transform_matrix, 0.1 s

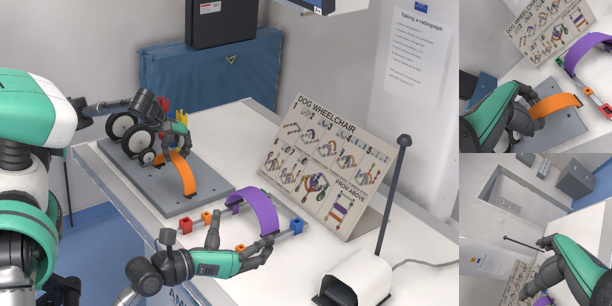R 510 -249 344, 59 80 11, 80 -56 -21, 96, tips 15 -12 123, 21 106 124, 4 106 125, -13 107 122, -28 104 102. L 441 303 175, -3 5 -100, -90 -44 0, 31, tips 15 -23 124, 24 -69 125, 6 -69 125, -9 -41 57, -21 -41 52. Base. Camera 276 -1116 1066, 19 83 -52, 98 -19 5
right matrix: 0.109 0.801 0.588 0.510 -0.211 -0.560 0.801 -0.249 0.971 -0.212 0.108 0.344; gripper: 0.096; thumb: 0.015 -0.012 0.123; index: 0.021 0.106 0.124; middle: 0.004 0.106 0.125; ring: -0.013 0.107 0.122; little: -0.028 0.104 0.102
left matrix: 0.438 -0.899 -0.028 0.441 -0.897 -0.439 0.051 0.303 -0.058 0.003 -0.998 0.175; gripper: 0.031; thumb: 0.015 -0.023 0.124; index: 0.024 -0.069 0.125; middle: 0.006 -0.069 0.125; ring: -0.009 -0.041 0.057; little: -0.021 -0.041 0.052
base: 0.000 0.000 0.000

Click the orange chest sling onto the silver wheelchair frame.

right matrix: 0.109 0.802 0.588 0.510 -0.211 -0.559 0.802 -0.249 0.971 -0.211 0.108 0.344
left matrix: 0.428 -0.903 -0.025 0.467 -0.903 -0.429 0.039 0.261 -0.046 0.006 -0.999 0.176; gripper: 0.016; thumb: 0.017 -0.046 0.118; index: 0.023 -0.057 0.122; middle: 0.005 -0.058 0.121; ring: -0.010 -0.042 0.057
base: 0.000 0.000 -0.001
